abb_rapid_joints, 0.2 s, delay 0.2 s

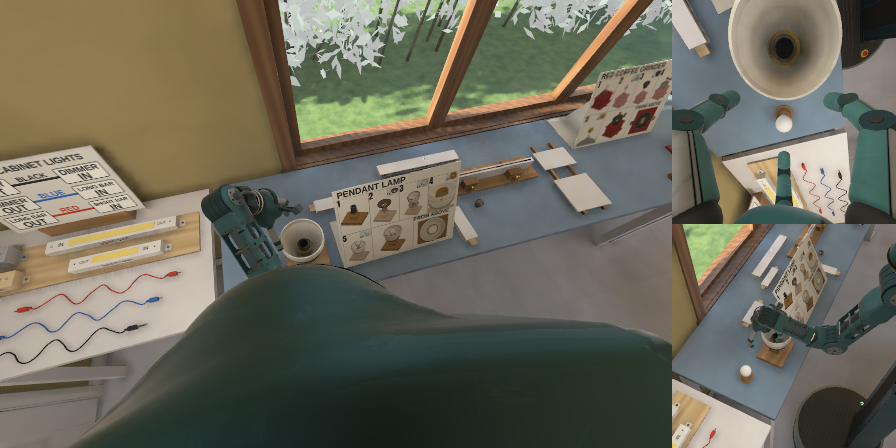R joints -19 15 106 -38 -101 -126, 470 65 1024, 0 -1 -100, -65 76 -1, 106, tips 0 -65 153, 52 30 153, -52 30 153. Torso joints 835. Base. Camera 91 -17 1710, 45 -13 -89, -28 -96 0
MoveAbsJ [-19.3,15.0,106.1,-38.0,-101.4,-125.9], vmax, fine, tool0;
g_MoveTo 106.0;
Set_thumb [0.0,-64.8,152.7];
Set_index [51.6,29.8,152.5];
Set_middle [-51.6,29.8,152.5];
Set_torso [834.9];
Set_base [0.0,0.0,0.0];

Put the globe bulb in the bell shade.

MoveAbsJ [-25.8,17.0,94.2,-28.4,-82.4,-136.3], vmax, fine, tool0;
g_MoveTo 78.7;
Set_thumb [0.0,-52.1,152.5];
Set_index [39.2,22.6,152.5];
Set_middle [-39.2,22.6,152.5];
